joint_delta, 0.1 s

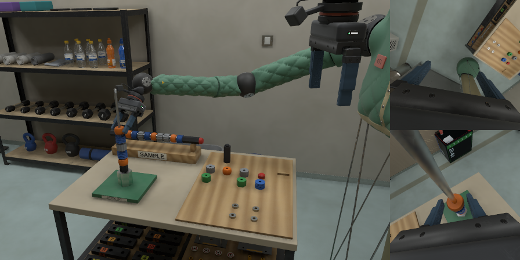R joints 59 27 -47 65 -105 60 -31, 1076 -179 1045, 45 55 -71, 77 -63 0, 54. L joints 142 76 -123 123 108 -98 44, 574 445 1343, 0 0 -100, 0 -100 0, 110. Torso joints 811. Base. Camera 861 1014 1503, -6 -93 -37, -100 7 -2

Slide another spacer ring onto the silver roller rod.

R490521504528504503507500 L500500500501500500501500 B500500500
